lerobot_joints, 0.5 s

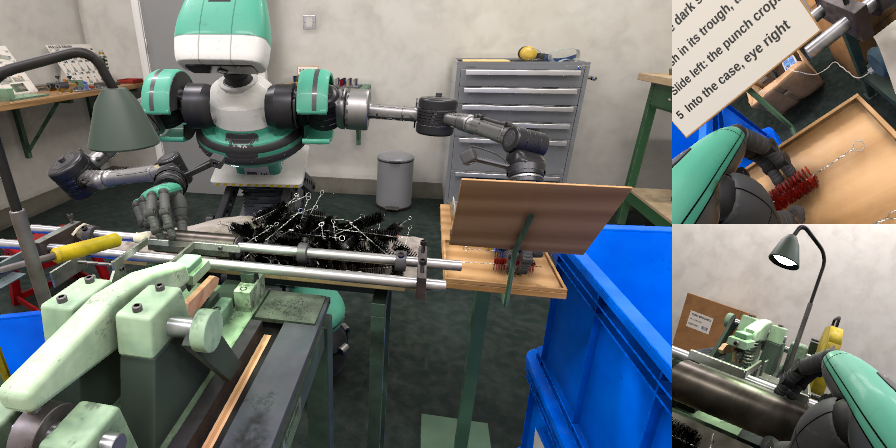R joints 80 37 -70 121 -9 -65 92, 639 15 765, 60 37 -71, 78 -8 63, 42, tips 15 20 124, 24 73 125, 7 79 124, -10 41 61, -21 40 55. L joints 82 86 -55 68 102 -57 -25, 584 620 717, -1 -1 -100, -100 5 1, 27, tips 15 -26 124, 24 -67 126, 6 -68 125, -10 -40 66, -21 -39 59. Torso joints 45. Base. Camera 1318 377 1092, -92 -10 -39, -10 99 -1
{"right_j1.pos": 79.6, "right_j2.pos": 36.6, "right_j3.pos": -70.3, "right_j4.pos": 120.6, "right_j5.pos": -9.0, "right_j6.pos": -65.1, "right_j7.pos": 92.2, "right_grip.pos": 43, "right_thumb_x.pos": 15.4, "right_thumb_y.pos": 19.7, "right_thumb_z.pos": 123.9, "right_index_x.pos": 23.7, "right_index_y.pos": 73.3, "right_index_z.pos": 125.0, "right_middle_x.pos": 7.1, "right_middle_y.pos": 79.1, "right_middle_z.pos": 124.5, "right_ring_x.pos": -9.7, "right_ring_y.pos": 41.1, "right_ring_z.pos": 60.9, "right_little_x.pos": -21.4, "right_little_y.pos": 40.2, "right_little_z.pos": 55.3, "left_j1.pos": 82.1, "left_j2.pos": 85.7, "left_j3.pos": -55.1, "left_j4.pos": 68.4, "left_j5.pos": 102.2, "left_j6.pos": -56.7, "left_j7.pos": -25.0, "left_grip.pos": 28, "left_thumb_x.pos": 15.4, "left_thumb_y.pos": -25.9, "left_thumb_z.pos": 124.4, "left_index_x.pos": 23.7, "left_index_y.pos": -67.5, "left_index_z.pos": 125.6, "left_middle_x.pos": 6.1, "left_middle_y.pos": -67.7, "left_middle_z.pos": 125.4, "left_ring_x.pos": -9.9, "left_ring_y.pos": -40.4, "left_ring_z.pos": 66.0, "left_little_x.pos": -21.4, "left_little_y.pos": -39.0, "left_little_z.pos": 59.3, "t1.pos": 44.9, "forward.pos": 0.0, "left.pos": 0.0, "turn_left.pos": 0.0}

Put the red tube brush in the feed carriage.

{"right_j1.pos": 79.6, "right_j2.pos": 36.5, "right_j3.pos": -70.3, "right_j4.pos": 120.1, "right_j5.pos": -8.3, "right_j6.pos": -65.0, "right_j7.pos": 92.1, "right_grip.pos": 28, "right_thumb_x.pos": 16.1, "right_thumb_y.pos": 25.6, "right_thumb_z.pos": 123.1, "right_index_x.pos": 23.1, "right_index_y.pos": 71.0, "right_index_z.pos": 124.3, "right_middle_x.pos": 6.6, "right_middle_y.pos": 76.7, "right_middle_z.pos": 124.5, "right_ring_x.pos": -9.8, "right_ring_y.pos": 41.2, "right_ring_z.pos": 61.0, "right_little_x.pos": -21.0, "right_little_y.pos": 40.2, "right_little_z.pos": 55.3, "left_j1.pos": 82.1, "left_j2.pos": 85.9, "left_j3.pos": -54.9, "left_j4.pos": 68.3, "left_j5.pos": 102.4, "left_j6.pos": -56.7, "left_j7.pos": -25.2, "left_grip.pos": 28, "left_thumb_x.pos": 15.2, "left_thumb_y.pos": -25.8, "left_thumb_z.pos": 124.4, "left_index_x.pos": 23.8, "left_index_y.pos": -68.2, "left_index_z.pos": 125.6, "left_middle_x.pos": 6.1, "left_middle_y.pos": -67.6, "left_middle_z.pos": 125.5, "left_ring_x.pos": -9.9, "left_ring_y.pos": -40.2, "left_ring_z.pos": 65.3, "left_little_x.pos": -20.8, "left_little_y.pos": -39.0, "left_little_z.pos": 59.0, "t1.pos": 44.9, "forward.pos": -0.1, "left.pos": 0.0, "turn_left.pos": 0.0}
